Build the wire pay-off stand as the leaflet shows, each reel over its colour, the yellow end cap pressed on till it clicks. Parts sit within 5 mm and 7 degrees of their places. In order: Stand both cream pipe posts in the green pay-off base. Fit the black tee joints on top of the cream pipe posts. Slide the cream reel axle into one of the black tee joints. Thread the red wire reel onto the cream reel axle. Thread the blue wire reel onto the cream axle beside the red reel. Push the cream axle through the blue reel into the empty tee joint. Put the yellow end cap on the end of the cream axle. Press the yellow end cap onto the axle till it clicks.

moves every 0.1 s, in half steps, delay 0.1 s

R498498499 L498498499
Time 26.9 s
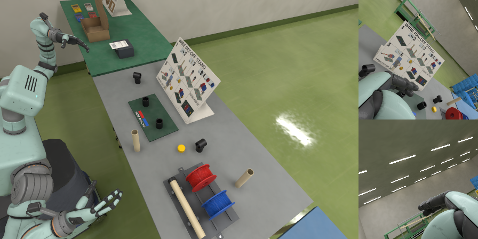C551 R460641297543503590584462462081t513490603i518589604m503590605e386706235 L395627446553503416421465449081t513510603i518411604m503411605e324685482

R496492499 L497492497e492494499
R493480495501500498500e503488497 L493480495501500498500e474474496
R492468493e536502507 L491466495e460458491
R490454492503500499500e577518523 L491456495e460444487
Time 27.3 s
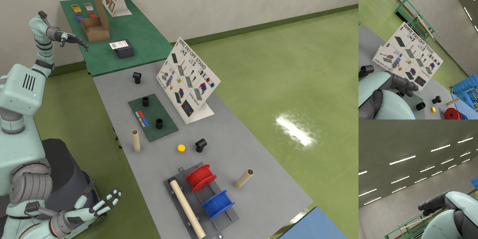C551 R460638297543502590584461461081t513490603i518589604m503590605e389705235 L394623446553503415421466449081t513510603i518411604m503411605e319679481

R480434484504500495500e559492518 L495448496e461436485
R491436490501500498500e541466509 L498444499500500500500e465430486
R499444497e538460508 L496444500e471430487
R493446495501500498500e521460506 L498454499e477442487
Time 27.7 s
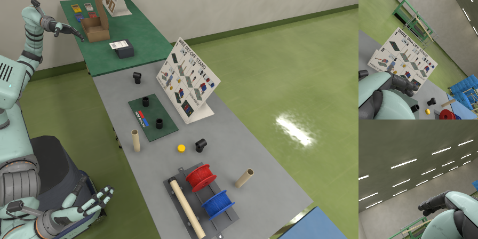C551 R458624295542500591583460461081t513490603i518589604m503590605e400700238 L393610445553503415421466449081t513510603i518411604m503411605e311664478

R483442487504500495500e503460499 L502458501e481448488
R480444486504500495500e495460496 L500460500e483452489
R496456499500500500500e481446482 L498460499e485454490
R518478515495500507500e466434472 L497462501e485456490
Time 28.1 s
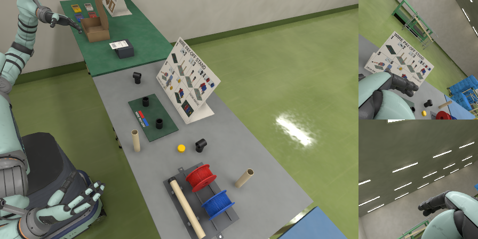C551 R456613293542498591582459461081t513490603i518589604m503590605e398690236 L394601445553503415421466449081t513510603i518411604m503411605e307652475

R524486520495502507500e466430472 L497462501e485452488
R514476514497502503500e476434478 L500458500e485446488
R504466506497500503500e489442485 L500458500e487446489
R500460500e495448490 L500458500e487448489
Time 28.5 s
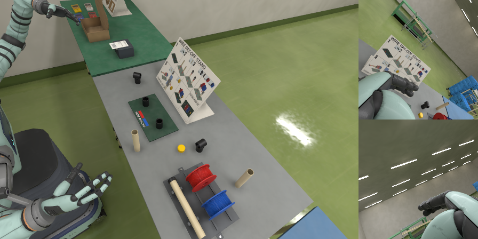C551 R459608297543502590584461461081t513490603i518589604m503590605e393676231 L394593445553503415421466449081t513510603i518411604m503411605e304641473

R500458500e495450490 L502460501e487448489
R502462501e497452492 L501464503e488450491
R502470501e495460496 L501470503e486456491
R499480502e493472497 L501482503499500502500e488466493
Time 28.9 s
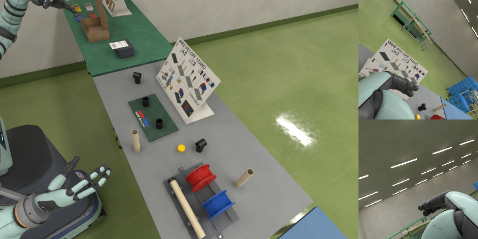C551 R460600297543502590584461461081t513490603i518589604m503590605e392666230 L394585446553503415421466449081t513510603i518411604m503411605e301630471

R499492502499500502500 L501494503e491484496
hold
hold
hold
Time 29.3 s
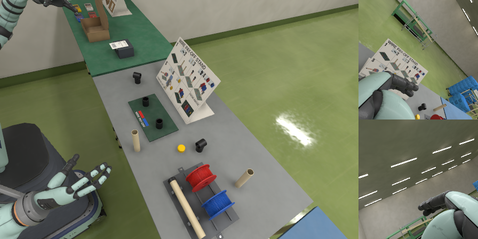C551 R461600297543503590584462462081t513490603i518589604m503590605e391664229 L395585446553503415421465449081t513510603i518411604m503411605e300628470

hold
B500499500
B501493502
B503481505
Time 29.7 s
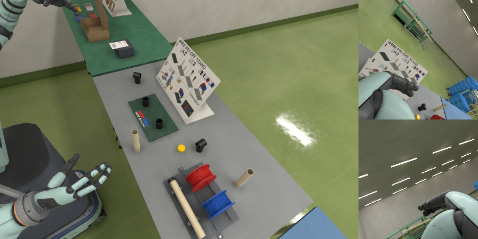C551 R460599297542503591584462462081t513490603i518589604m503590605e392664229 L395585446553503415421465449081t513510603i518411604m503411605e300628469

B505468509
B507456512
B509447514
B510442516
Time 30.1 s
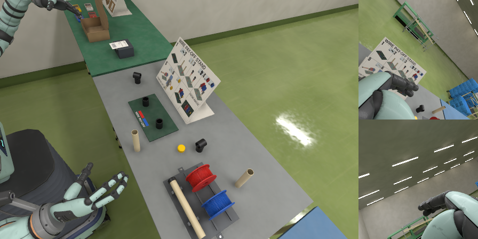C551 R476600288539503592586462465081t513490603i518589604m503590605e409664218 L405585435556503417423465446081t513510603i518411604m503411605e310628455

B510441517
B509443516
B508448514
B507456512
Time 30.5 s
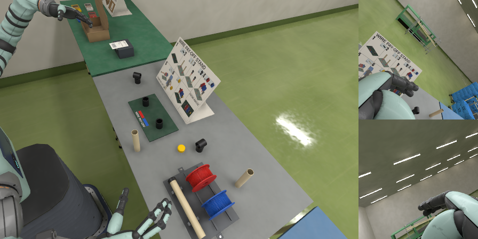C551 R497600277535503594587462469081t513490603i518589604m503590605e433664204 L419585420560503420426465443081t513510603i518411604m503411605e322628436

B506467509
B504479506
hold
hold
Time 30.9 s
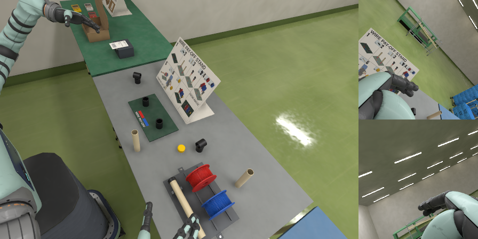C551 R506600273533503594588463471081t513490603i518589604m503590605e444664199 L425585414562504421427465441081t513510603i518411604m503411605e327628429

hold
hold
hold
hold
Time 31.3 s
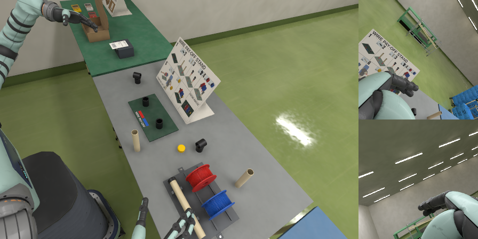C551 R504599274533503594588462471081t513490603i518589604m503590605e443664199 L423585416562503421427465441081t513510603i518411604m503411605e327628429

hold
hold
hold
R504498500496500498500t500503501i500497501m500497500 L496502498496498503500t500497501i500503501m500503500
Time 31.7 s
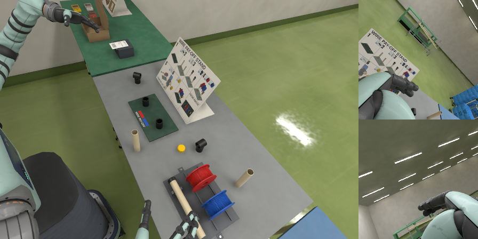C551 R505599274533503594588462471081t513490603i518589604m503590605e443664199 L424585415562503421427465441081t513510603i518411604m503411605e327628429

R520502501491498495500t500509501i500491501m500491500 L502508492493494505500t500492501i500509501m500509500
R538506501484496492500t500512501i500489501m500488500 L507514486488490510500t500488501i500511501m500512500
R551510501476494490500t500512500i500488500m500488500 L509522482481486515500t500488500i500512500m500512500
R559512503472492488500t500511500i500490500m500488500 L510526480478484518500t500489500i500510500m500512500
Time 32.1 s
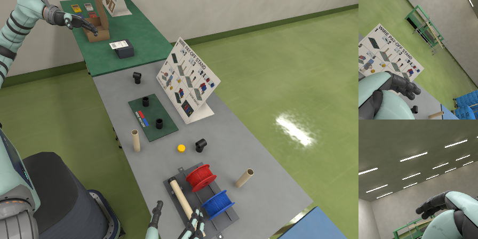C551 R513602275530513594586454479064t513501605i518577606m503578605e445659198 L426589413567501426435454440064t513499605i518423606m503422605e325627429

R563514508469492486500t500503500i500498500m500498500 L511528479477482520500t500498500i500501500m500502500
R563516509467494485500t501515499i500490499m500494499 L511530479477482520500t500485499i500509499m500506499
R562518511467494485500t500504500i500497500m500496500 L511530479475482519500t500496500i500504500m500503500
R560520515469492486500t500511499i500494500m500495500 L511528479475482519500t500489499i500506500m500505500
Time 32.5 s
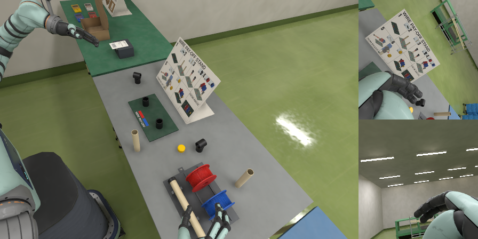C551 R527607277527533591582443497044t513513604i518568605m504570605e451648197 L429596409577499436451434442045t513488604i518432605m503429605e323624428

R558520518469492486500t499497500i500501500m500499500 L511528479477482520500t500503500i500499500m500501500
R554522521467494485500 L512528477477480520500i500499500
R552524522467494485500t500495500 L511528479475480519500
R551526524467492485500 L509528478474482520500
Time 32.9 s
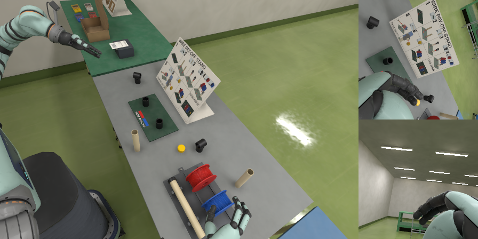C551 R540613281525552582576437517046t512511604i518569605m504569605e461642202 L432603405586500449471418450046t513490604i518431605m504431605e326621429

R547528526467492485500 L509528478476482521500
R544530529467494485500 L511528479477482520500
R542530532467494485500 L511528479475482519500
R538530535467492485500 L511528479475482519500
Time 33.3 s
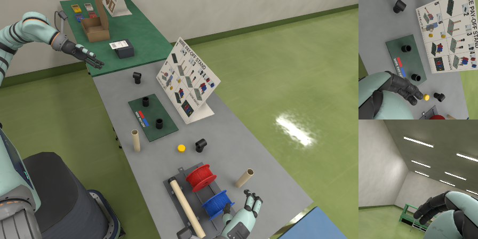C551 R551621287527568568567436538047t513510604i518569605m504569605e470636208 L435610400592506461491407464047t513490604i518431605m504430605e332619430

R534530535467492485500 L511528479477482520500
R529530535469492486500 L511528479477482520500
R528530534470492485500 L511528479475482519500
R527530536468492484500 L511528479475482519500
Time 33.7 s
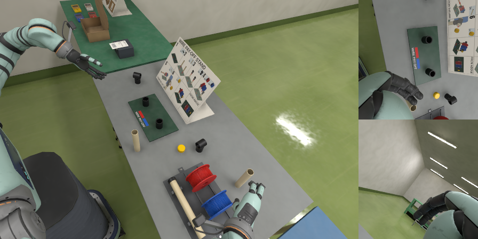C551 R560629294531580552558441557047t513510604i518569605m504569605e478629216 L439617396595514473509402482047t513490604i518431605m504430605e340619430

R523532539467492485500 L513528480476482521500
R522534540467492485500 L513526480476482521500
R521536542467492485500 L513526480475482519500
R520536544469492486500 L513526480475482519500
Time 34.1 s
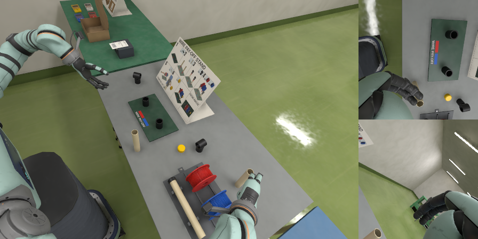C551 R566638302537587532548453574047t513510604i518569605m504569605e485630226 L442624391595525483526403504047t513490604i518431605m504430605e350619430

R518536545469492486500 L510528480475482519500
R515538546468492484500 L510528480477482520500
R514538547468492484500 L513526480477482520500
R513540549469492486500 L513526480475480519500
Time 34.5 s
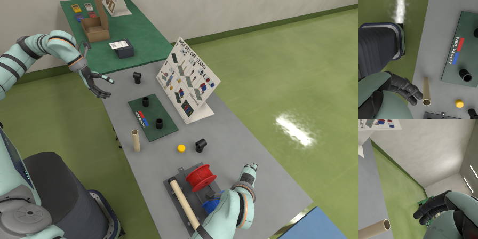C551 R572648311545589513539468587047t513510604i518569605m504569605e491634238 L446631387592537491538411525047t513490604i518431605m504430605e358621429

R512542551469492486500 L513528480475480519500
R511544553468492484500 L513526480475482519500
R510544552470494485500 L512526481475482519500
R507542548471494487500 L512528481477482520500
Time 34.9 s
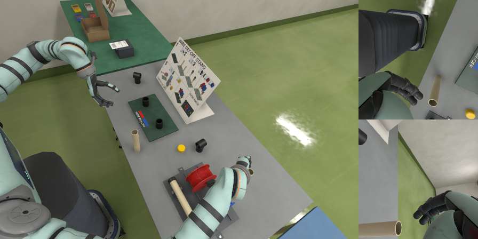C551 R576658322553584494531487594047t513510604i518569605m504569605e495638252 L449639383587550496545425548047t513490604i518431605m504430605e366626428

R505536543474494489500 L512526481478482518500
R502524530482496491500 L514526482476482517500
R498512517489496495500 L514526480475482519500
R497504505 L513526480475480519500e530536486
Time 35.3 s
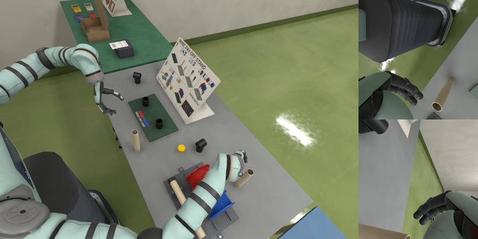C551 R577665329559579484527500596047t513510604i518569605m504569605e496640261 L452646379579562497547443567047t513490604i518431605m504430605e372631425

R497498501 L513526480475482519500
L514528480475482519500
L514528482478482518500
L514528482478482518500
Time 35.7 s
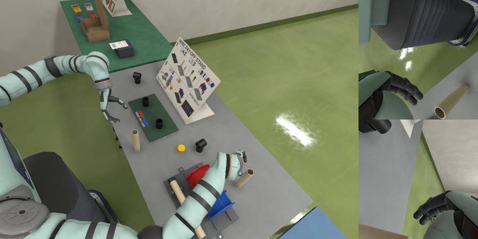C551 R578665329559579484527500596047t513510604i518569605m504569605e496640262 L456653374569573496544464582047t513490604i518431605m504430605e377638422

L514528482475480519500
L514528482475480519500
L513526484476482517500
L513524484478484516500
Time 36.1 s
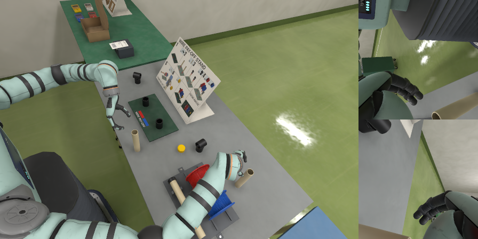C551 R578665329559579484527500596047t513510604i518569605m504569605e496640262 L459660370558581490534486593047t513490604i518431605m504430605e381646418

L510520485481486515500
L505514489486488511500
L503508495491492504500
hold
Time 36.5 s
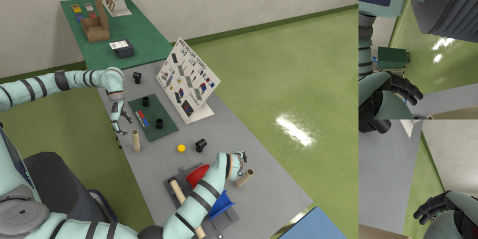C551 R578665329559579484527500596047t513510604i518569605m504569605e496640262 L461664367552584486527500596047t513490604i518431605m504430605e383651416

L496498500500500500500
hold
L497498501500500500500
hold
hold
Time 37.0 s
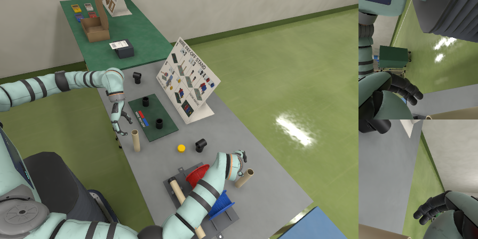C551 R578665329559579484527500596047t513510604i518569605m504569605e496640262 L461664368551585486527500596047t513490604i518431605m504430605e383651416

R494494499 L496494500
R494492499 L494494499
hold
hold
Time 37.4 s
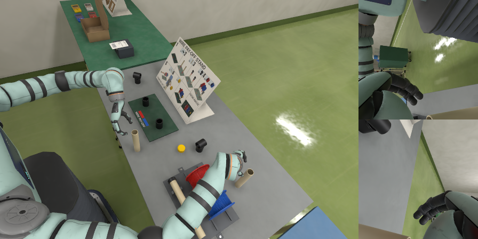C551 R577665329559579484527500596047t513510604i518569605m504569605e496640261 L461664367551585486527500596047t513490604i518431605m504430605e382651416

R501504498 L503504499
R510514498 L508516497
R521528495 L516530495
R529536492 L524538492
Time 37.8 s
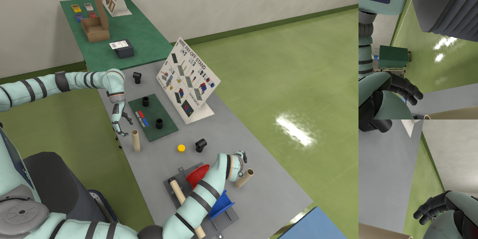C551 R579667328559579484526500596047t513510604i518569605m504569605e496641264 L462667367551585486527500596047t513490604i518431605m504430605e384652414

R526534493 L523538494
R519528494t500504500i500497500m500497500 L516530495t500497500i500503500m500502500
R511514496t500506500i500495500m500495500 L509518496t500495500i500505500m500505500
R503504499i500495500 L502508496t500495500i500505500
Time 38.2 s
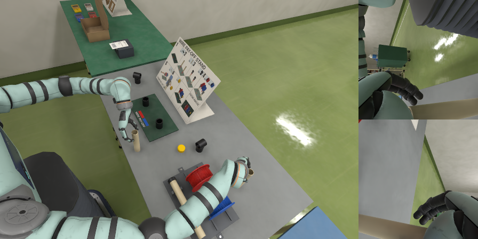C551 R586675327558580484526500596044t513511604i518567605m504568605e496643269 L468675366551585486527500596045t513489604i518432605m504431605e386655411

Rt500504500i500495500m500495500 Lt500495500i500505500m500505500
Rt500501500i500499500m500500501 L497498501t499500500i500501500m500500501
Rt500505500i500497500m500499500 Lt500496499i500503499m500501500
Rt500503500i500496500m500496500 Lt500499500i500503500m500502500
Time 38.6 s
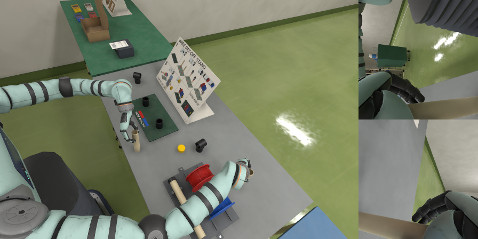C551 R586676327559579484527500596035t513516604i518563605m504564605e496643269 L468676365551585486527500596036t512485604i518437605m504435605e386655411

Rt500504500i500495500m500495500 Lt500496500i500505500m500505500
Rt500504500i500495500m500495500 Lt500496500m500505500
Ri500495500m500495500 Lt500496500i500505500m500505500
Rt500504500i500495500m500495500 Lt500496500i500505500m500505500
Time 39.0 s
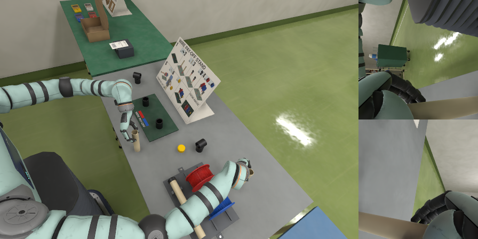C551 R586676327559579484527500596025t513520604i518557605m504558605e496643269 L468676365551585486527500596027t513481604i518442605m504441605e386655411

Rt500499500i500501500m500495500 Lt500499500i500501500m500505500
Ri500501500m500495500 Lt500501500i500499500m500505500
Rt500505499i500496499m500499499 Lm500505500
Rt501512498i500492498m500499499 Lt500496499i500504499m500501499
